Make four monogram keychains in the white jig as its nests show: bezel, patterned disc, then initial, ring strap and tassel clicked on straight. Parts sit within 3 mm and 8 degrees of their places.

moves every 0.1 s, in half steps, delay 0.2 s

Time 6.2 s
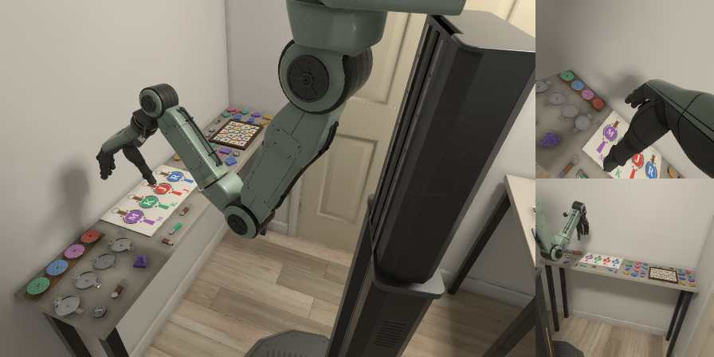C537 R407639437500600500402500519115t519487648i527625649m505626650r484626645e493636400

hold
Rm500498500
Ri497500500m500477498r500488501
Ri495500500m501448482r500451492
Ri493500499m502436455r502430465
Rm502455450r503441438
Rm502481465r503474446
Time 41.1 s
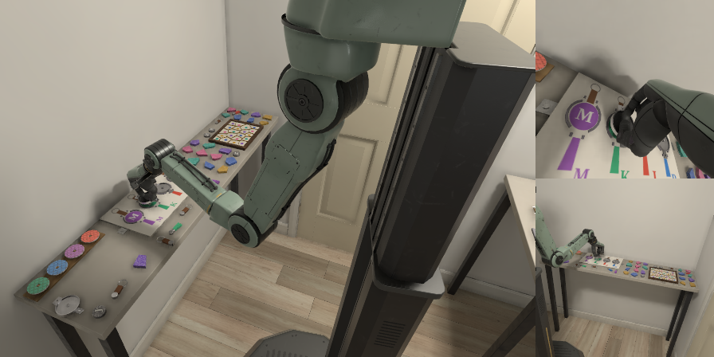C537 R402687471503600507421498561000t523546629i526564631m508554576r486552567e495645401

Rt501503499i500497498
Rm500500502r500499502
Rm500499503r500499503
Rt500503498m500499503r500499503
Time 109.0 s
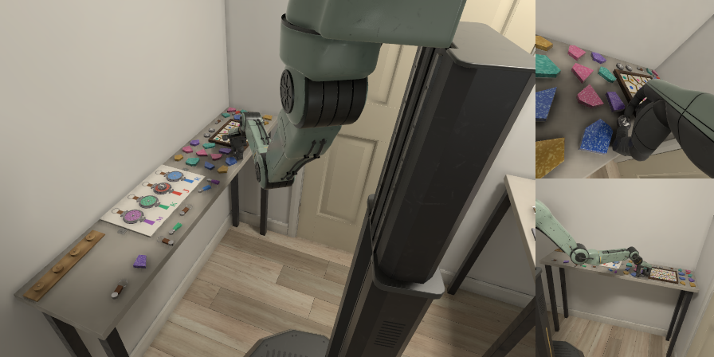C537 R472694552498600507464493593013t523533629i523577631m508552578r487550569e509632438

R493456488500496500500
R480446474500490500500
R461460452500478500500
R443482429498468501500
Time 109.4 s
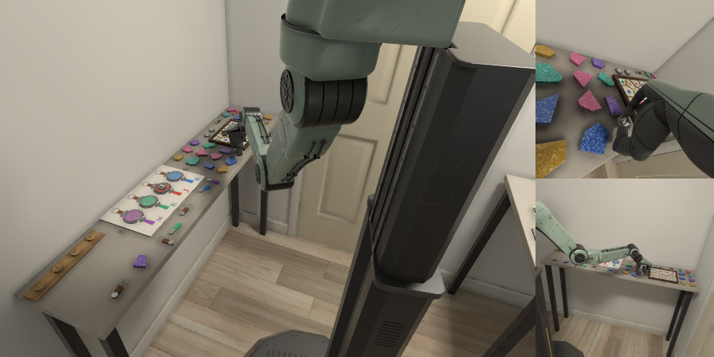C537 R472689551498600507463493593013t523533629i523577631m508553576r487551568e509632437

R435496417498464501500
R435498417500464500500
R433500418500464500500t499509496m500501499r500501499
R433502418498464501500
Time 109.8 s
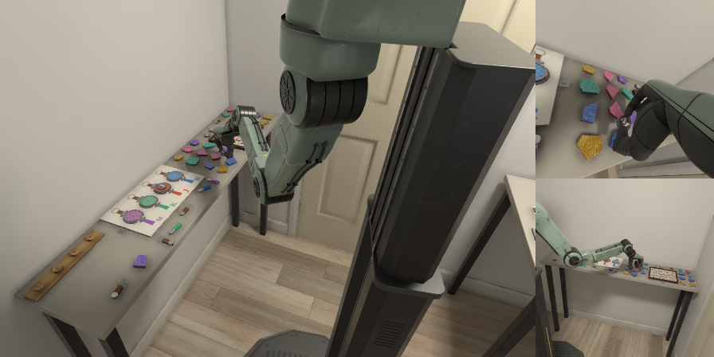C537 R459683535496600506442493581013t523533629i523577631m508553576r487551568e508637429

R433502416498464501500
R433500416498464501500
R433500418498464501500
R435502417498464501500
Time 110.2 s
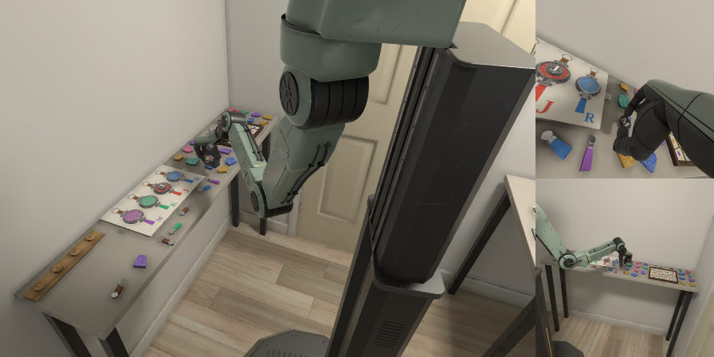C537 R447683519495600506425493566014t522533629i523577631m508554575r487552567e507641421

R435500417498464501500
R433500416498462501500
R433502416498462501500
R433500418498464501500
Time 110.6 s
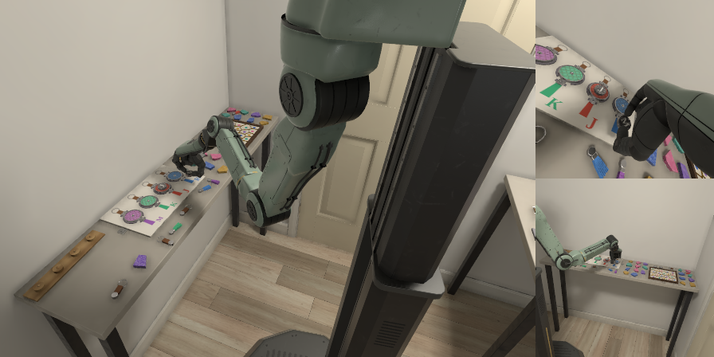C537 R431683499494600504409493541014t522533629i523577631m508554575r487552567e505643415

R433500418498464501500
R433500418498464501500
R435500417498466501500
R433498418498466501500
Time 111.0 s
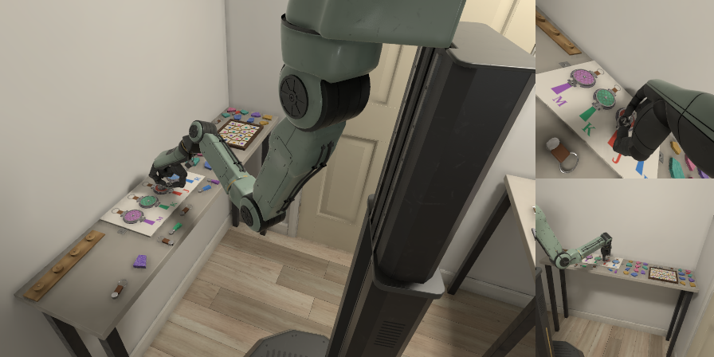C537 R417683481494600502401494514014t522533629i523577631m508554575r487552567e501644412

R436500419498464501500
R437502421498464501500
R443508431498470501500
R454514444498476501500
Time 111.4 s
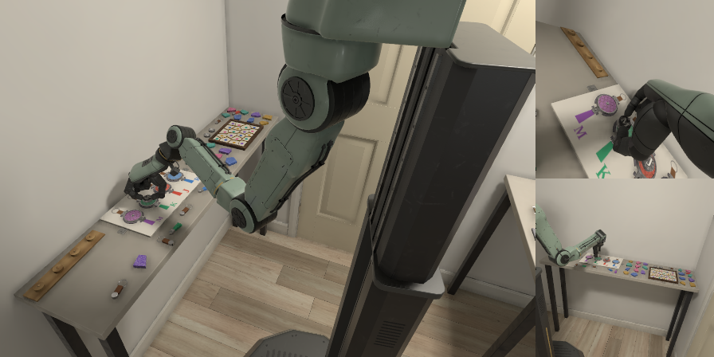C537 R403683462494600500401494488014t522533629i523577631m508554575r487552567e495643410

R474522466499486503500
R490524487499494503500t499507496i502490495
R499514498t499508496i502489495
Rt500506497i502491496
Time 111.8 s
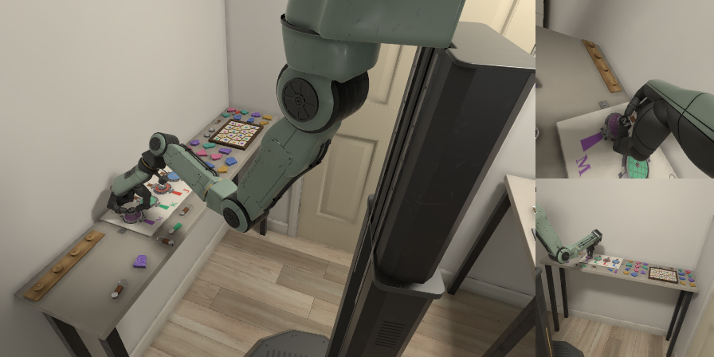C537 R394687452494600498404493473014t522533629i523577631m508554575r487552567e490641409

Rt499503498i501493498
R500500500
hold
Rt500503498i501493497
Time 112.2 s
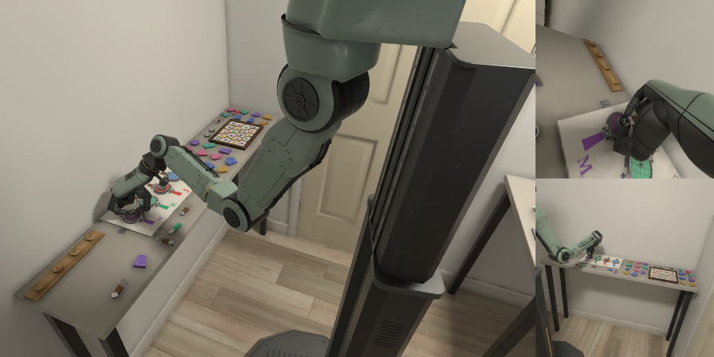C537 R394688452493600498404493472013t522533629i523577632m508554575r487552567e490641409

hold
hold
R500504500500504500500t500507496i502490495m500499502r500499502
R502506499500508500500t501511494i503486492
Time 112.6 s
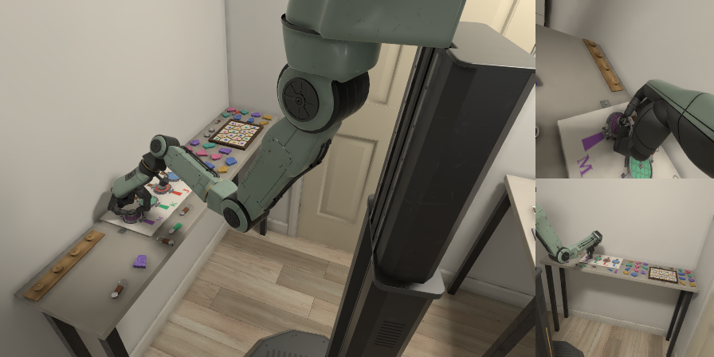C537 R394688452493600498404493473013t522533629i523577632m508554575r487552567e490641409

R501508497500508500500t501513494i503484492m500500501r500500501
R501510497
R502516499t500513494m500500499r500500499
R504522498t500515493i503483491m500500499
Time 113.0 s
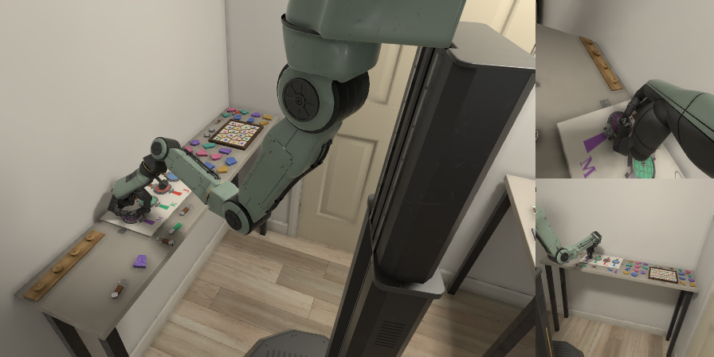C537 R394690452493600498403493477013t522533629i523577632m508554577r487552569e491642408

R504530498t501517492i504480489
R505538498t501520491i505477487
R505538496t502523490i505474486
Rt503525488i506472484
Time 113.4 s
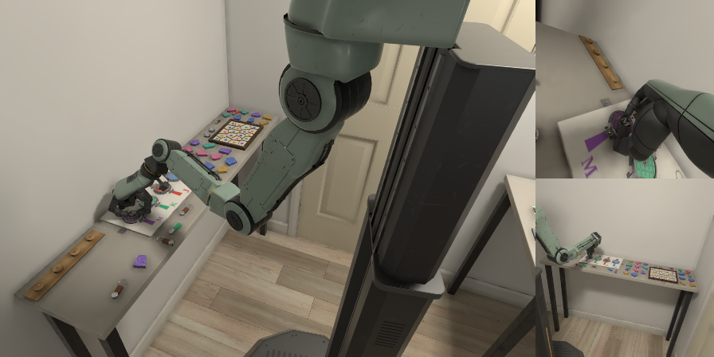C537 R395690452492600499403492477013t522534628i523578631m508554576r487551568e491642408

Rt503528487i506470482
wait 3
R503522497t502525488i505472484
R501512497t501512496i502486495
R499506498t500500499i500499500
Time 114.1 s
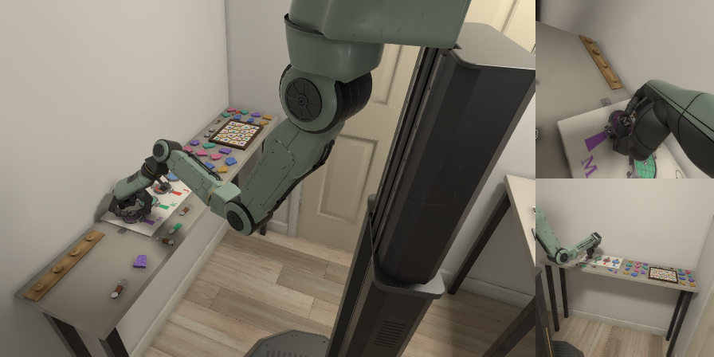C537 R395690452491600499403491477013t523534628i524578631m508554576r487551568e491642408

R499502498t500500499
Ri500501500
Rt500499500
Rt500498500i500503500
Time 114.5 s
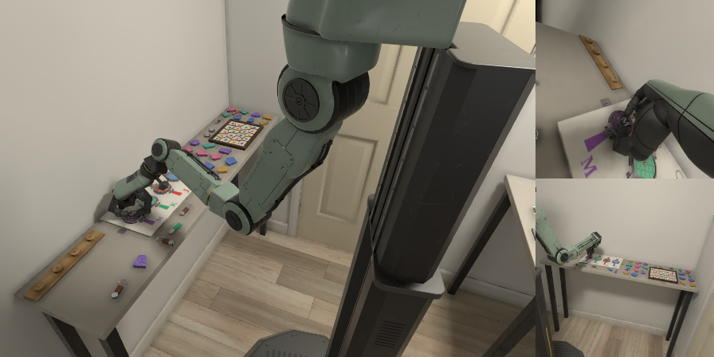C537 R395690452493600498403492477014t523533628i524578631m508554576r487551568e491642408

Rt500493502i499507500m500500501r500500501
Rt500494501m500499506r500498505
Rt500497500m500498509r500499506
R500500500i499501499m500498509r500499506
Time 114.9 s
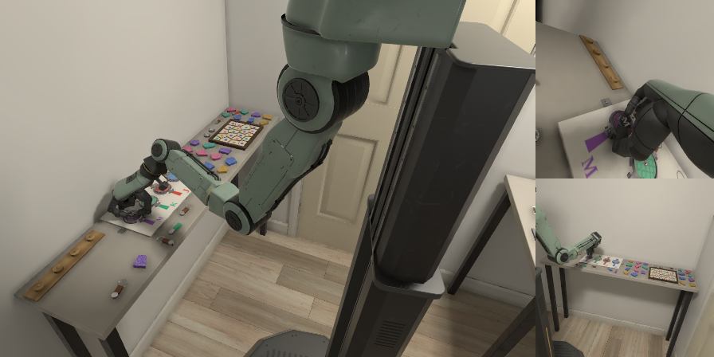C537 R394691452493600498403493477018t523530628i524582631m508554576r487551568e491642408

Rm500500507r500499506
Rr500499505
Rm500501503r500499504
hold
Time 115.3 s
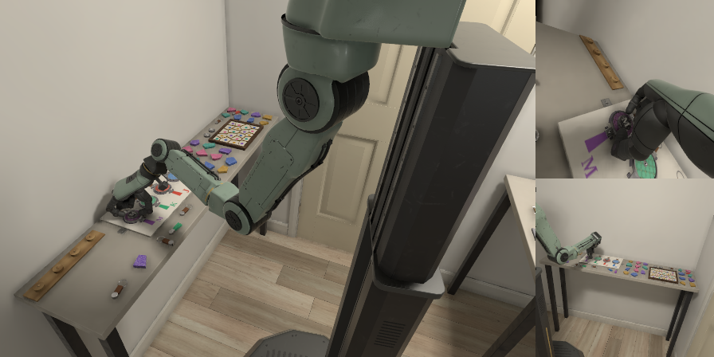C537 R394690452493600498403493477022t523527628i522585630m508552587r487549576e491642408

hold
R500486500
R504470498
R515452494
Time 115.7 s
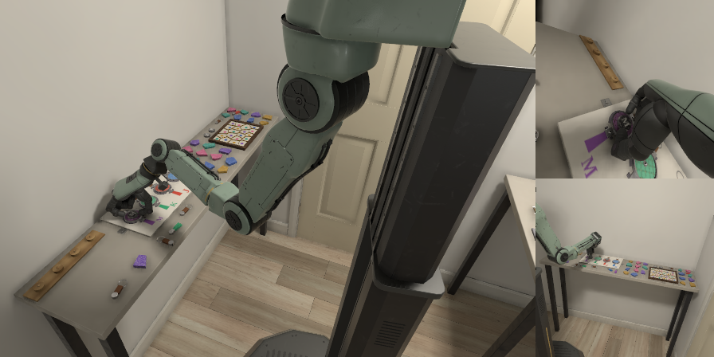C537 R394690452493600498403493477022t523527628i522585630m508553590r487548579e491642408

R531438486
R548440481
R559452476
R548468481
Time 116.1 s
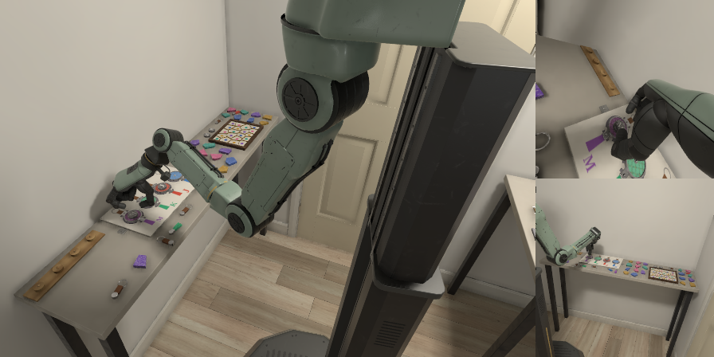C537 R398680450493600499403492477023t523527628i522585630m508553590r487548579e493643407

R532480488
R515492495
hold
R500500500
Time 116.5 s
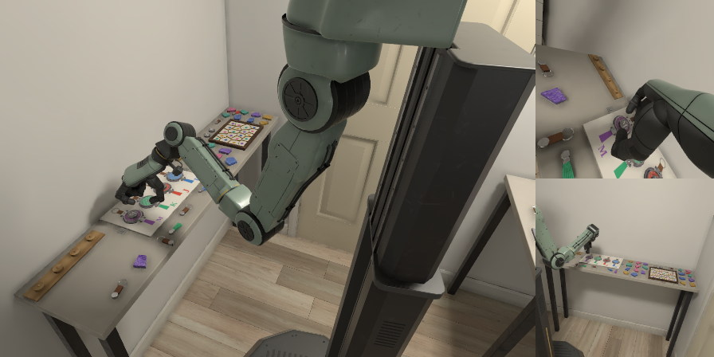C537 R408672446492600499403492477023t523527628i522585630m508553590r487548579e499646403

hold
hold
B500500498
B499500495
B498500491
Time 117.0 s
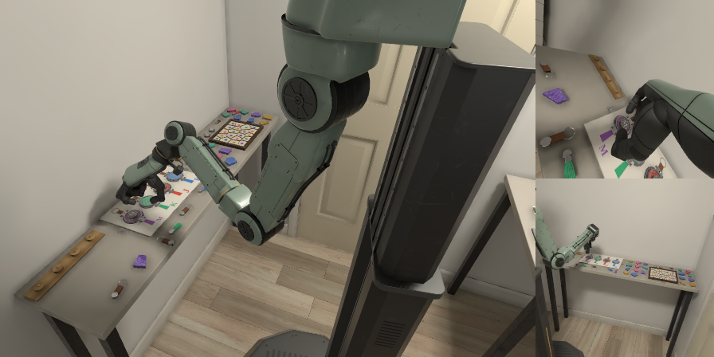C537 R409672446493600498403493477023t523527628i522585630m508553590r487548579e499646403

B498500486
B497500482
B496500479
B496500476
